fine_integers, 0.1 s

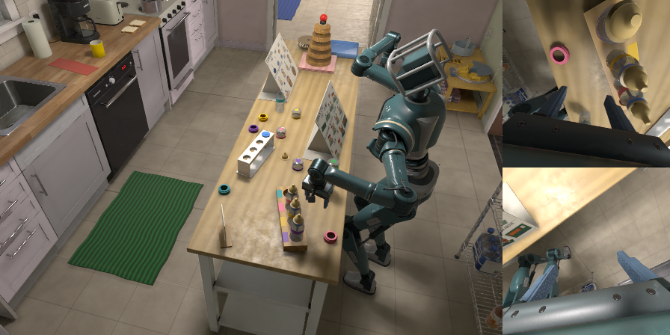R 304 -485 254, 0 0 -100, 0 -100 0, 110. L 202 513 165, 0 -19 -98, 100 0 0, 70. Base. Camera -170 1525 1297, 42 -61 -67, -83 -56 0
30405,-48473,25364,31408,26,-1,11000,20235,51256,16542,21224,21141,-2030,6974,0,0,0

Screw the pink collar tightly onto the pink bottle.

30422,-48470,25374,31405,30,2,11000,17054,51824,12556,21622,21545,-1356,6974,-9,2,0
